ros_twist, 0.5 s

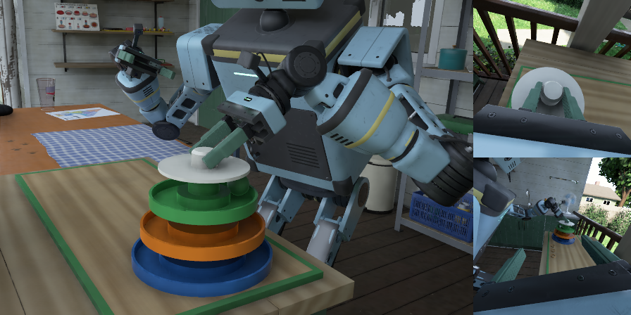R 293 -265 264, 33 94 -7, 89 -28 37, 110. L 609 223 186, 76 -29 -58, -36 -93 0, 39. Camera 1124 703 381, -75 -61 -27, -64 77 4

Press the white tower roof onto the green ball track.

right_twist: {linear: {x: 0.000, y: 0.000, z: 0.000}, angular: {x: 0.00, y: 0.00, z: 0.00}}
right_gripper: {position: 0.110}
left_twist: {linear: {x: 0.000, y: -0.001, z: -0.043}, angular: {x: 0.01, y: 0.00, z: 0.00}}
left_gripper: {position: 0.028}
